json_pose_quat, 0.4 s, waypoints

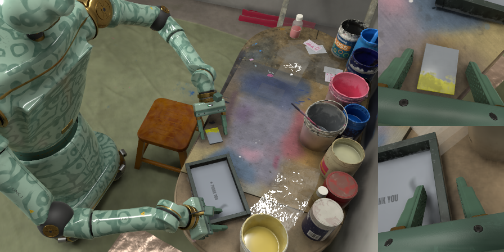R 738 -40 19, 57 50 -65, 63 -77 -4, 44. L 595 253 17, 46 -57 -68, -78 -63 -1, 76. Camera 831 -437 1012, -27 55 -79, 90 43 -1
{"right": {"position": [0.738, -0.040, 0.019], "rotation": [0.160, -0.858, -0.297, -0.389], "gripper": 0.044}, "left": {"position": [0.595, 0.253, 0.017], "rotation": [0.169, 0.827, -0.398, 0.359], "gripper": 0.076}}

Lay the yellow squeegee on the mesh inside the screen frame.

{"right": {"gripper": 0.005}, "left": {"position": [0.595, 0.254, 0.017], "gripper": 0.039}}
